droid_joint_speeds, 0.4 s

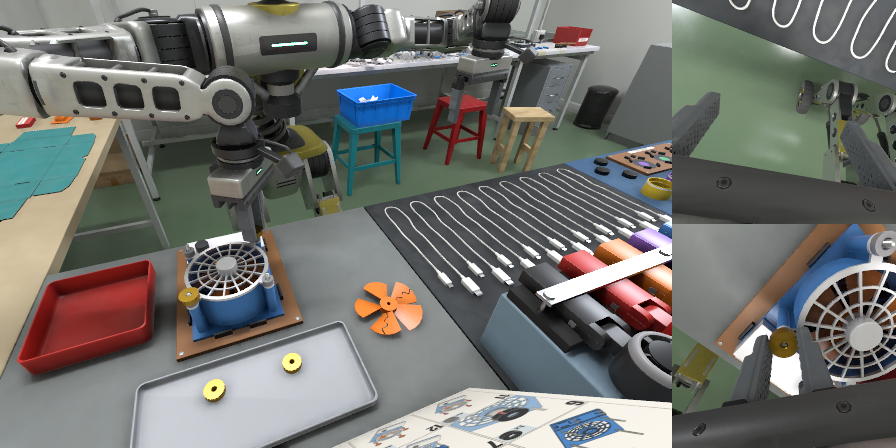R joints 96 52 -100 124 -90 84 -157, 354 -179 896, 0 -1 -100, 76 -65 0, 24. L joints 124 100 -107 132 -83 106 -146, 266 381 972, 0 0 -100, 0 -100 0, 110. Torso joints 367. Base. Camera 789 -259 1223, -70 38 -60, 47 88 0

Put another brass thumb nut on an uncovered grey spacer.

[-0.05, 0.00, 0.05, 0.00, -0.02, 0.03, 2.16, 1.00, 0.00, 0.00, 0.00, 0.00, 0.00, 0.00, 0.00, 0.00, 0.002, 0.000, 0.000, 0.000]
